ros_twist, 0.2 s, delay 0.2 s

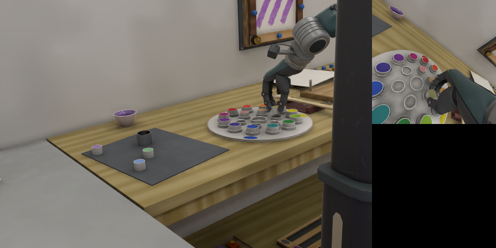R 439 -224 46, 0 1 -100, 100 9 0, 17, tips 16 31 124, 24 63 125, 6 63 125, -10 42 56, -22 41 51. Base. Camera -470 439 372, 87 -37 -31, -41 -91 -7

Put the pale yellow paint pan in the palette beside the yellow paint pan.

twist: {linear: {x: -0.006, y: 0.004, z: -0.034}, angular: {x: 0.00, y: 0.00, z: 0.00}}
gripper: {position: 0.002}
thumb: {thumb_x: 0.000, thumb_y: 0.000, thumb_z: 0.000}
index: {index_x: 0.000, index_y: 0.000, index_z: 0.000}
middle: {middle_x: 0.000, middle_y: 0.000, middle_z: 0.000}
ring: {ring_x: 0.000, ring_y: 0.000, ring_z: 0.000}
little: {little_x: 0.000, little_y: 0.000, little_z: 0.000}
cmd_vel: {linear: {x: 0.000, y: 0.000}, angular: {z: 0.00}}
